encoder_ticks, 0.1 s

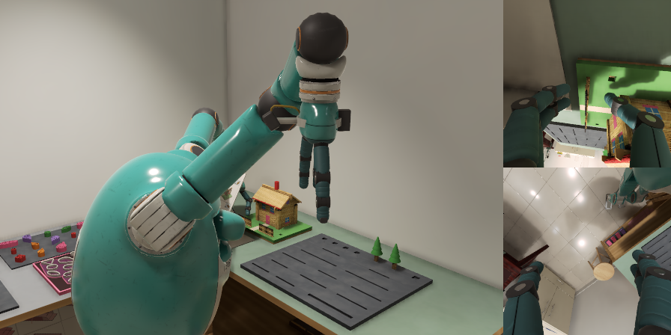R joints 143 16 84 86 49 115 3, 307 -437 525, 0 0 -100, 0 100 0, 126, tips 0 -75 146, 12 74 147, -12 74 147. L joints 61 108 -127 63 3 67 -43, 174 687 50, 21 -40 -89, 78 62 -9, 50, tips 0 34 146, 12 -33 147, -12 -33 147. Torso joints 474. Base. Camera 200 -1184 789, 1 96 -28, 100 -1 0
3673,2229,3005,3025,2602,3356,2088,126,0,-75,146,12,74,147,-12,74,147,2742,3274,608,2763,2082,2808,1561,50,0,34,146,12,-33,147,-12,-33,147,474,0,0,2048

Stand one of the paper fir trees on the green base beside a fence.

3673,2230,3005,3025,2602,3355,2087,126,0,-75,146,12,74,147,-12,74,147,2762,3341,642,2781,2011,2843,1593,50,0,34,146,12,-33,147,-12,-34,147,474,0,0,2048
